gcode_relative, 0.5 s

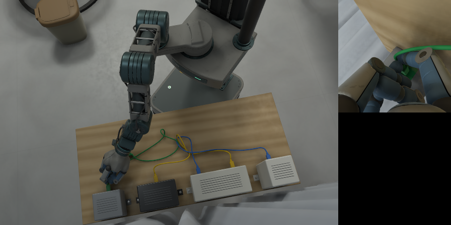R 742 34 49, 84 0 -54, -1 100 -2, 0, tips 0 22 126, 17 0 159, 0 -18 95, 5 0 145. Base. Camera 631 346 1211, -23 -23 -95, -59 81 -5

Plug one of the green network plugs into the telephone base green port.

G91 G1 X-0.9 Y0.9 Z1.1 A0.0 B0.0 C0.0 S0.3
M100 (index) 0.5 0.0 1.1
M100 (ring) -12.2 0.0 7.9
M100 (base) 0.2 0.0 0.0
